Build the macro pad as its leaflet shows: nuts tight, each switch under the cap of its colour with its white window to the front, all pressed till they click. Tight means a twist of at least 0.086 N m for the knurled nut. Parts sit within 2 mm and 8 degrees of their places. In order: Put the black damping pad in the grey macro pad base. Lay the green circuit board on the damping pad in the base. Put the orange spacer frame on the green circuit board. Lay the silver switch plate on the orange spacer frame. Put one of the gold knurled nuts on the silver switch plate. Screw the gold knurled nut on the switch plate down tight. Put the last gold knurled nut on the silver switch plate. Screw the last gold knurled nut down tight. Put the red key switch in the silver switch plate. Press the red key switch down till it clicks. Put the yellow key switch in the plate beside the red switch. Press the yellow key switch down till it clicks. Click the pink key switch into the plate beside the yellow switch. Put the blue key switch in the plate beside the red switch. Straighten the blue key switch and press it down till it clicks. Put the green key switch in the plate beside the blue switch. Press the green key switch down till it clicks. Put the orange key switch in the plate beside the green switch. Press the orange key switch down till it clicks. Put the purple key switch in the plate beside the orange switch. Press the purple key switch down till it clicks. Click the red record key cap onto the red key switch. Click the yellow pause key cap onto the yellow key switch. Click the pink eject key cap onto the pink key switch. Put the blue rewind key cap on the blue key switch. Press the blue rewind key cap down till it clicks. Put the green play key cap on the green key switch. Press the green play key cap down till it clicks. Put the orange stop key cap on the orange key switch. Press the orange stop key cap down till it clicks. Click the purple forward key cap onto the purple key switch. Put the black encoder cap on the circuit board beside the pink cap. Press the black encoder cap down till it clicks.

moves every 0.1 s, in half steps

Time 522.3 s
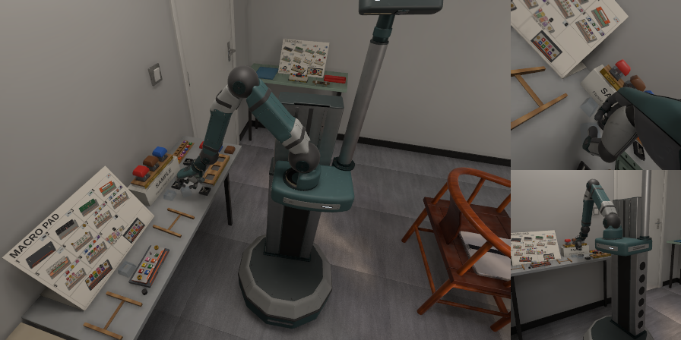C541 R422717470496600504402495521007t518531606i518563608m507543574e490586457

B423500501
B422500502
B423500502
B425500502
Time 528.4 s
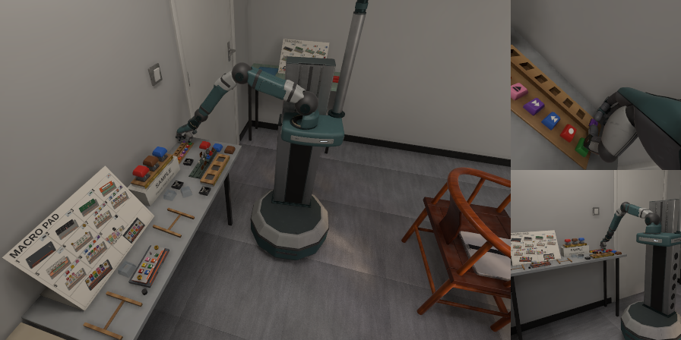C541 R392735587492600503403492523003t518533606i519559608m507543570e484621568

R500472500m500500497
R500460500m500500497
R500458500
R500462500t501509496m500500497
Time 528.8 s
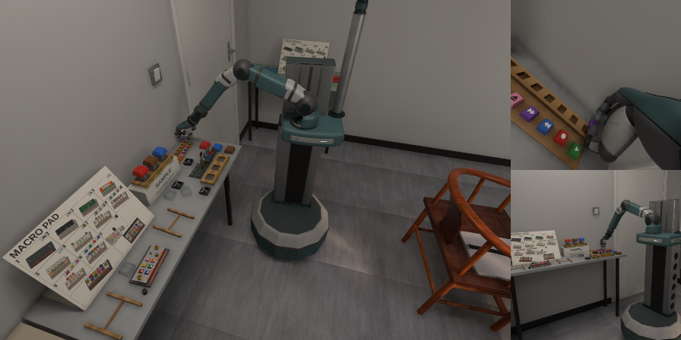C541 R391728587492600503403492523003t518533606i519559608m507544566e485616568

R500472500
R500486500
Rm500501498
hold
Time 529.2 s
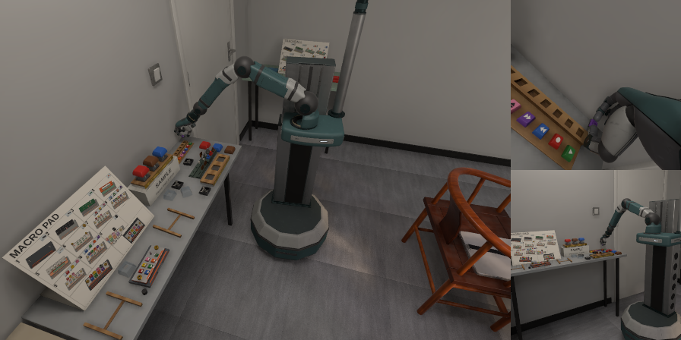C541 R391725587492600503403492523003t518533607i519559608m507544564e487614567

hold
hold
R519496495
R542490491
R565484484
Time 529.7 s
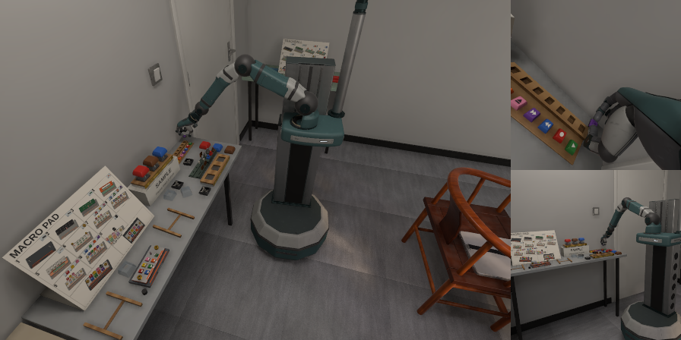C541 R394725587492600503403492523003t518533607i519559608m507545563e488611567

R581482481
R589482481500502500500
R592480480
R589482481
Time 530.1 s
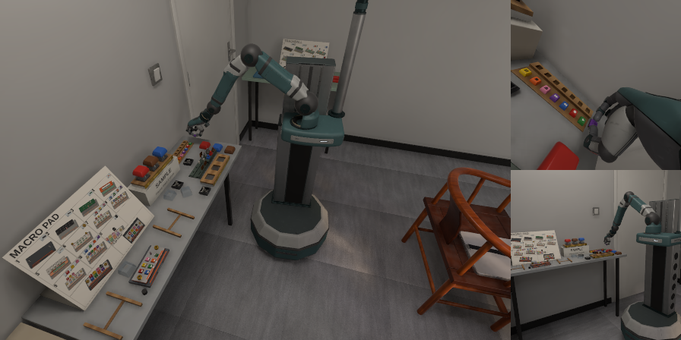C541 R413720582491600503403491524003t518533607i519559608m507545563e496599565

R584484481
R565488484
R547490490
R525494495
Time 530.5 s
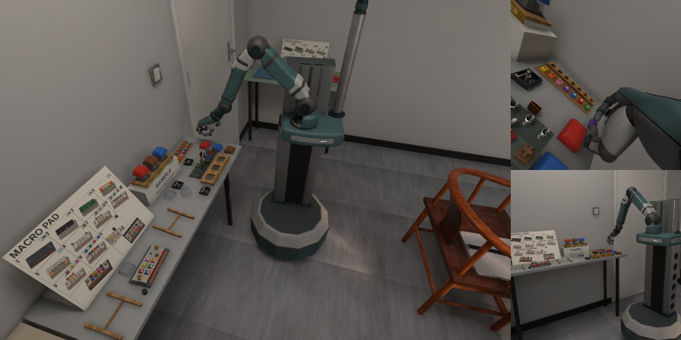C541 R427717579491600503403491524003t518533607i519559608m507545563e502591564

hold
hold
hold
hold
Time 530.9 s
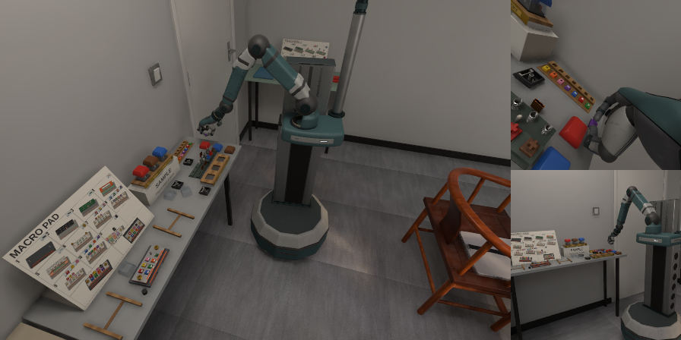C541 R428717579492600503403491524003t518533607i519559608m507545563e503590564

hold
B503500501
B508500501
B515500500
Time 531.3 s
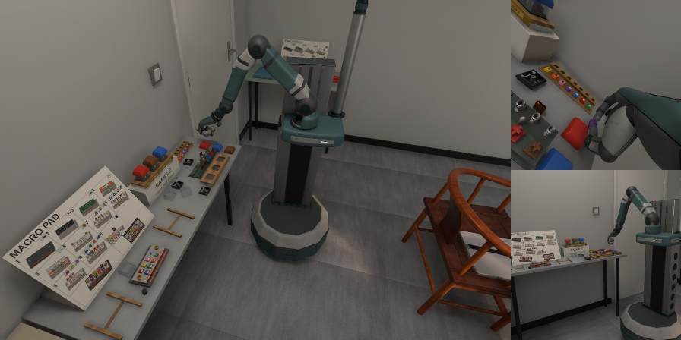C541 R428717577492600503403491524003t518533607i519559608m507545563e503590562

B521500500
B528500500
B534500500
B540500500
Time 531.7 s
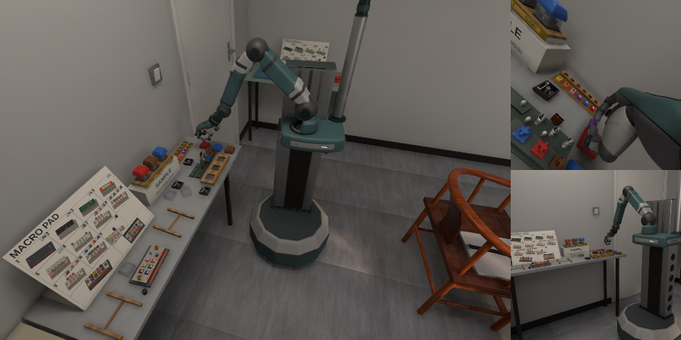C541 R426717567492600503403491524003t518533607i519559608m507545563e501590551

B544500501
B549500501
B554500501
B560500500
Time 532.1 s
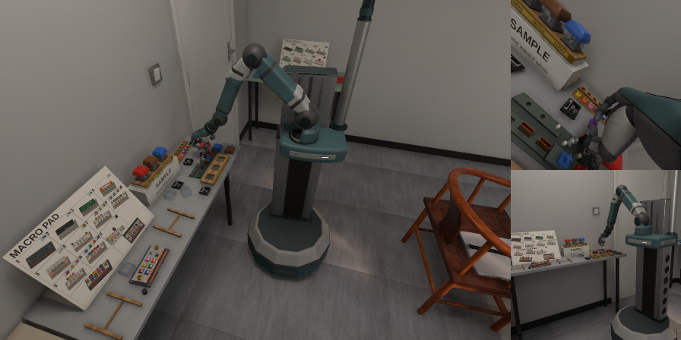C541 R423717544492600503403491524003t518533607i519559608m507545563e498590532

B563500501
B566500501
B569500501
B573500501
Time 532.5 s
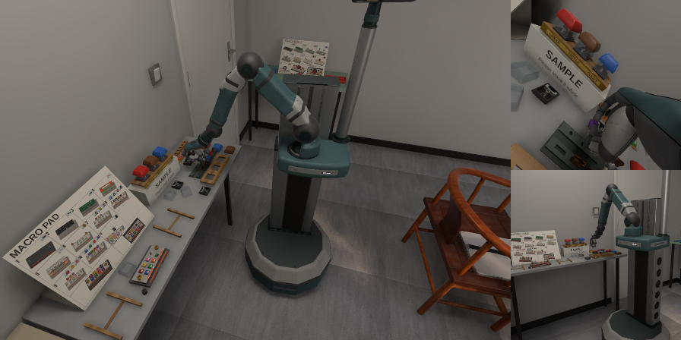C541 R419717520492600502403491524003t518533607i519559608m507545563e494590505

B575500501
B576500501
B577500501
B577500501
